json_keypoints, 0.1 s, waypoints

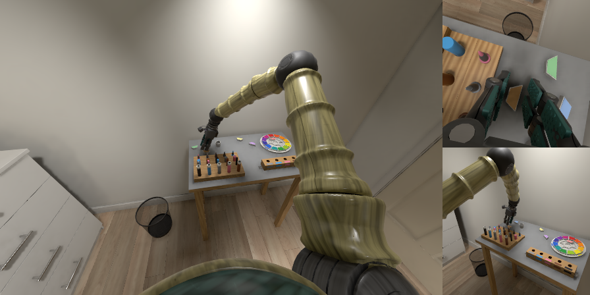R 876 -275 64, 10 36 -93, 96 -28 -1, 32. Camera 128 -38 666, 71 -34 -62, -43 -90 0
{"arm": {"points": [863.8, -318.2, 174.9, 850.7, -267.8, 63.8, 900.5, -282.4, 63.4]}}

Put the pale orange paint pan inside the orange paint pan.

{"arm": {"points": [863.7, -322.0, 174.2, 850.7, -271.5, 63.1, 900.5, -286.2, 62.7]}}
